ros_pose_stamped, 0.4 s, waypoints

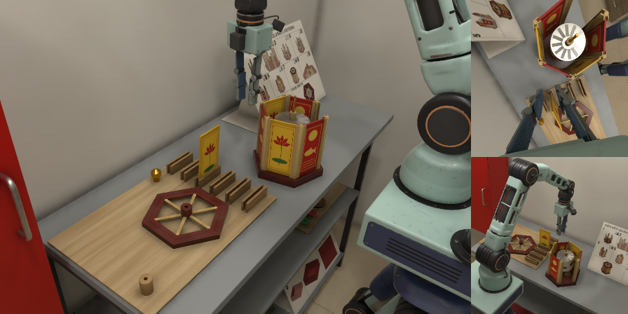R 519 -58 1050, -1 -1 -100, -99 12 1, 30. Base. Camera -48 745 1501, 50 -67 -55, -79 -61 4
pose: {position: {x: 0.5188, y: -0.0578, z: 1.0498}, orientation: {x: 0.662, y: -0.750, z: 0.002, w: 0.006}}
gripper: {position: 0.0300}
base: {forward: 0.0000, left: 0.0000, turn_left: 0.000}

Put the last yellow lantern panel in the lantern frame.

pose: {position: {x: 0.5391, y: 0.0653, z: 1.0398}, orientation: {x: 0.719, y: -0.695, z: -0.002, w: 0.002}}
base: {forward: -0.0002, left: -0.0001, turn_left: 0.000}
